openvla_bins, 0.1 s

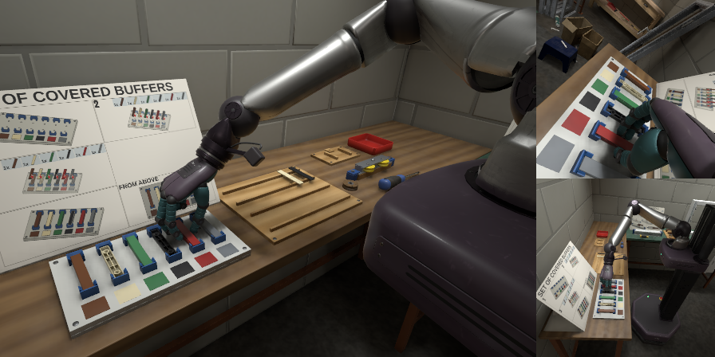R -157 97 617, -10 90 42, -81 18 -56, 18, tips 15 31 124, 24 63 125, 6 63 125, -10 40 61, -22 40 55. Base. Camera 398, 6 -89 -45

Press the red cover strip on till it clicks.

128 126 127 130 124 124 23 128 128 128 128 127 128 128 127 128 128 128 128 128 128 128 128 128 128
